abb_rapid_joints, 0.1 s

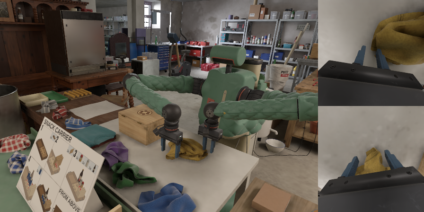R joints 99 16 -95 100 -82 86 -105, 699 141 43, 0 0 -100, 14 -99 0, 76. L joints 127 59 -124 137 101 -76 80, 528 242 44, 0 0 -100, 15 -99 0, 31. Torso joints 456. Camera 1325 798 616, -60 -72 -35, -77 63 2
T_ROB_R: MoveAbsJ [99.1,15.6,-94.9,99.5,-82.2,86.0,-105.0], vmax, fine, tool0;
T_ROB_R: g_MoveTo 76.4;
T_ROB_L: MoveAbsJ [126.9,58.6,-124.2,137.0,101.1,-75.5,80.0], vmax, fine, tool0;
T_ROB_L: g_MoveTo 31.1;
Set_torso [455.7];

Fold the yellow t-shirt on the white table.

T_ROB_R: MoveAbsJ [98.1,15.6,-95.5,99.9,-83.3,85.2,-104.6], vmax, fine, tool0;
T_ROB_L: MoveAbsJ [125.2,58.3,-124.7,137.3,99.0,-74.4,80.8], vmax, fine, tool0;
